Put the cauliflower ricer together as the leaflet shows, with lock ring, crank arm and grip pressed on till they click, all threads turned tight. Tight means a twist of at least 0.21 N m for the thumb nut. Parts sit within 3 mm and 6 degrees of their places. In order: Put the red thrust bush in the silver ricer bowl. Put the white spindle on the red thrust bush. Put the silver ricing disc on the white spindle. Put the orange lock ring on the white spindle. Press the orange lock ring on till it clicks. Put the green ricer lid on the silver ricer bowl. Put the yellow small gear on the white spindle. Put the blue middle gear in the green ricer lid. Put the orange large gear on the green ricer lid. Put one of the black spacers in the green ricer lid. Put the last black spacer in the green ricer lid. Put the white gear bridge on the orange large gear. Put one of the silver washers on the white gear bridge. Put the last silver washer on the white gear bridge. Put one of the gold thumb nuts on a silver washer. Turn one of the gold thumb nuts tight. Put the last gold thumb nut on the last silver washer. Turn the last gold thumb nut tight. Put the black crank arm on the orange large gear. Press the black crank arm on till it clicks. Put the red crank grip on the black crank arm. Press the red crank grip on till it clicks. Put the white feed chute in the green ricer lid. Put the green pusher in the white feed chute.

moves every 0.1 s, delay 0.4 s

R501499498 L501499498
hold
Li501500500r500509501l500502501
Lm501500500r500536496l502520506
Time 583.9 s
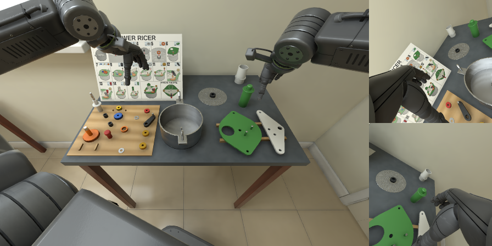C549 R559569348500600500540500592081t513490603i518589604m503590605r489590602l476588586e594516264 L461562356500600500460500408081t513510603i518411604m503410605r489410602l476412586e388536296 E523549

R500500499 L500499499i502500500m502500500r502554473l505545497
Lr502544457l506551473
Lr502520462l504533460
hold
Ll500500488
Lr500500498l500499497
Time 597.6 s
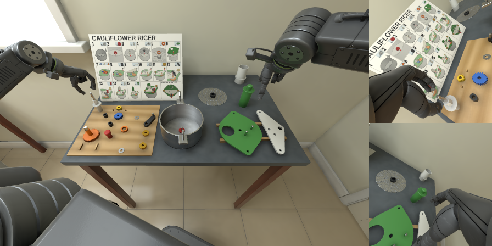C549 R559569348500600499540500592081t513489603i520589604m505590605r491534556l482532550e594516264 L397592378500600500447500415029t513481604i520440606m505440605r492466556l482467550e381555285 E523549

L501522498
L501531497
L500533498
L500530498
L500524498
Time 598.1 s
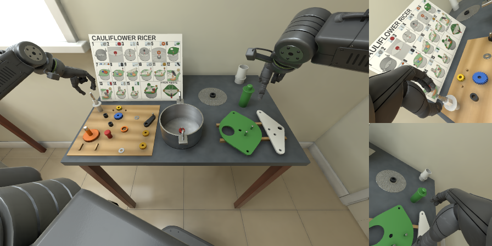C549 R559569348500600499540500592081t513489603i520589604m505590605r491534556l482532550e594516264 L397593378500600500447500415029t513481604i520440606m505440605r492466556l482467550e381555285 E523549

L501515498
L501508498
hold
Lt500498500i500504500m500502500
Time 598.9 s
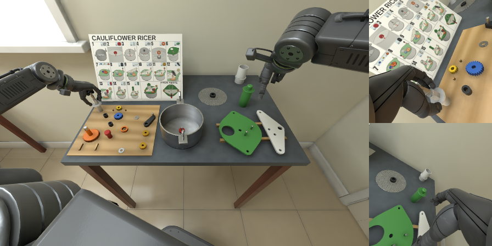C549 R559569348500600499540500592081t513489603i520589604m505590605r491534556l482532550e594516264 L397608378500600500447500415029t513481604i520440606m505440605r492466556l482467550e381556285 E523549

Lt500497500m500505500
Lt500497500i500504500m500505500
Lt500496500i500504500m500505500
Lt500497499i500502499m500501499r500500499l500500499
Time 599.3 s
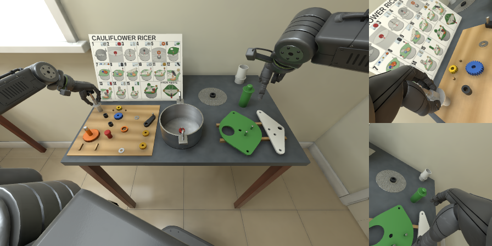C549 R559569348500600499540500592081t513489603i520589604m505590605r491534556l482532550e594516264 L397608378500600500447500415018t513477604i520447605m505445605r492466556l482467550e381556285 E523549

Lt500492498i499503499m500502498r500500498l500500498
L500497499t501488496i499504498m499504497r500500497l501500498
L500489499m499505498l501500498
L502478498500501500500t500493498r500500498l501499498
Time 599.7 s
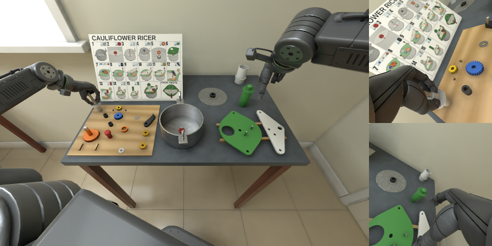C549 R559569348500600499540500592081t513489603i520589604m505590605r491534556l482532550e594516264 L397608378500600500447500415012t513475605i520451606m506449606r492466556l482467550e381556285 E523549

L510464495500503500500r500500498l501500498
L520454492500507500500i499503499r500500498l500500498
L534452487500510500500r500500498l500500498
L547456484500513500500t500492498i499504499m500506498r500500498l500500498
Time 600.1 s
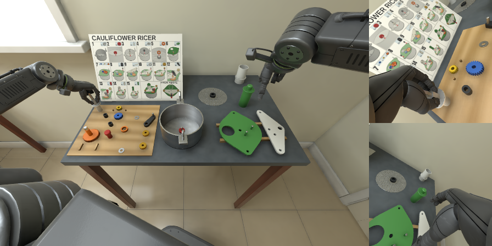C549 R559569348500600499540500592081t513489603i520589604m505590605r491534556l482532550e594516264 L397607378500600500447500415009t513473604i520452605m505449605r492466553l482467548e381556285 E523549

L558464480500516500500t500491498r500500498
L564471478500518500500t500490497m500507497r500499498l500499498
L567477477500519500500
L568481477500520500500i499505498
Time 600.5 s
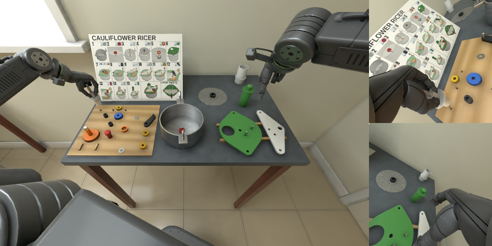C549 R559569348500600499540500592081t513489603i520589604m505590605r491534556l482532550e594516264 L402595376500600500442500418010t513473604i520452605m505449605r492467551l482467546e381555284 E523549

L570485476499521500500t499490497r500499499l500499499
L571487476499522499500
L571491475499522499500
L571494475500522499500
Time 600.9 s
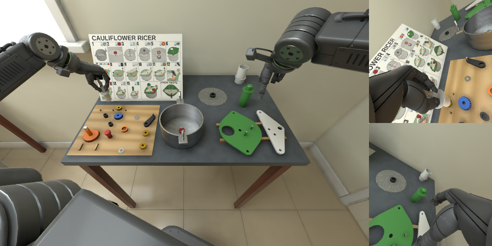C549 R559569348500600499540500592081t513489603i520589604m505590605r491534556l482532550e594516264 L421585370500600501429500430009t513473604i520452605m505450605r492466548l482466544e381554285 E523549

L572496476500522499500i499504499r499499499e518481527
L572499476500521499500e521477529
L572502476499521499500e525475532
L570505475500520500500
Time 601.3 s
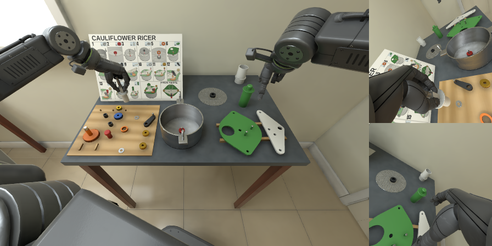C549 R559569348500600499540500592081t513489603i520589604m505590605r491534556l482532550e594516264 L443580363499600500415500448009t513473604i520452605m505450605r492465548l482465543e383550291 E523549

L569510475500519500500
L568517476500517499500
L560528479499515499500
L550537482499513499500
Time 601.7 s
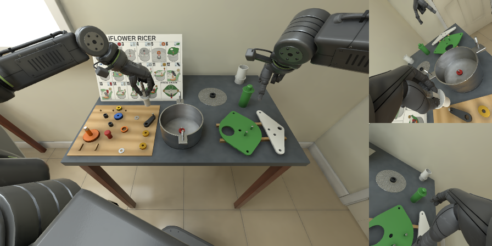C549 R559569348500600499540500592081t513489603i520589604m505590605r491534556l482532550e594516264 L465580356500600500405500469009t513473604i519452605m505450605r491464547l482465543e389544300 E523549

L533540488500509499500
L518537492e515505513
L507526495
L503514497
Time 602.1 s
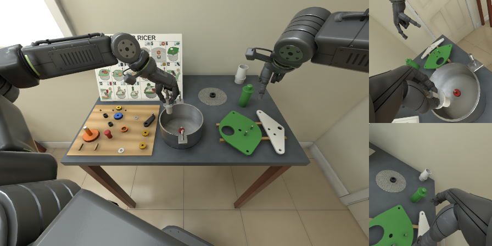C549 R559569348500600500540500592081t513489603i520589604m505590605r491534556l482532550e594516264 L486584349499600500401499488009t513473604i519452605m505450605r491464547l482465543e399539310 E523549

L501506498t498492498i500503499m500506498
Lt498494498i500502499m500505498
hold
Lt499493498
